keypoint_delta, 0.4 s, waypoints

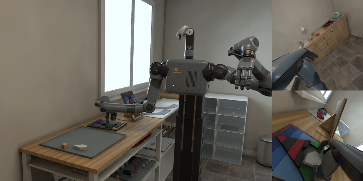R -197 555 1850, -1 100 -1, 51 1 86, 24, tips 17 19 108, 26 73 109, 6 45 65, -13 42 58. L 496 127 1077, 0 100 0, 47 0 88, 96, tips 17 13 122, 29 -106 123, 6 -107 125, -18 -107 121. Base. Camera 603, 0 15 99, 100 -3 0

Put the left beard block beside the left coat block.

R500505500508501513493500487t500503499i500497499m500500500r500500500 L500500500 B500500500
